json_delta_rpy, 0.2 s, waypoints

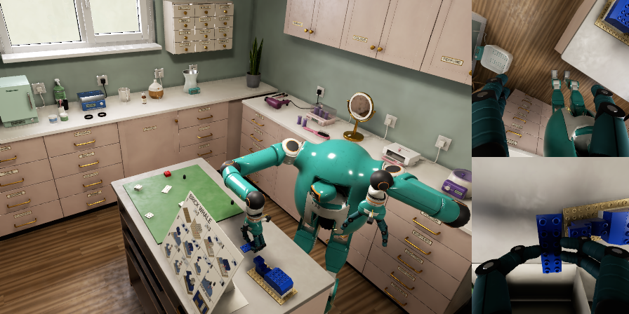R 503 -211 95, 0 1 -100, 47 88 0, 25, tips 0 -21 129, 12 21 130, -12 21 130. L 399 184 266, 0 0 -100, 0 -100 0, 126, tips 0 75 145, 12 -74 147, -12 -74 147. Base. Camera 1460 160 1105, -78 -38 -50, -46 89 5

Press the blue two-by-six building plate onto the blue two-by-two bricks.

{"right": {"position": {"x": 18.9, "y": 33.5, "z": -4.2}, "rotation": {"roll": -0.1, "pitch": -0.3, "yaw": 4.2}, "grip": 0.08, "thumb": {"thumb_x": 0.0, "thumb_y": 10.0, "thumb_z": -5.8}, "index": {"index_x": 0.0, "index_y": -8.1, "index_z": -4.0}, "middle": {"middle_x": 0.0, "middle_y": -8.1, "middle_z": -4.0}}, "left": {"position": {"x": -0.3, "y": -0.2, "z": 0.0}, "rotation": {"roll": -0.1, "pitch": 0.0, "yaw": 0.0}}}
